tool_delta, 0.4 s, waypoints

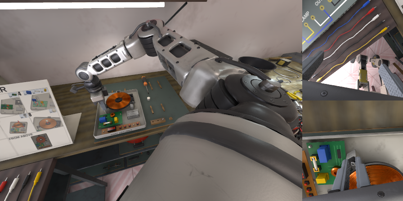R -256 411 364, 0 100 0, -42 0 91, 13. L -468 204 -91, 0 100 0, 62 0 79, 110. Base. Head -52 45. Camera 1285, 0 71 71, 100 0 0

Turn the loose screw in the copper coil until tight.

R500500498500500479500 L500500500 B500500500
